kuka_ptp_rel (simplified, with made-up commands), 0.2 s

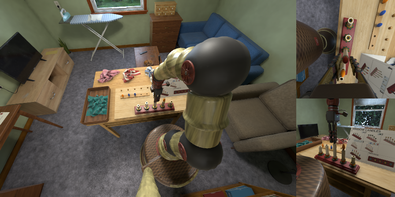R joints 15 -11 34 119 0 38 -96, 393 -94 212, 0 0 -100, 99 -15 0, 29. Torso joints 249. Camera 35 160 925, 46 -24 -85, -45 -89 0

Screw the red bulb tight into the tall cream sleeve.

PTP_REL {A1 -0.02, A2 0.03, A3 0.02, A4 0.01, A5 -0.07, A6 -0.01, A7 -0.29}
GRIP(13.9)
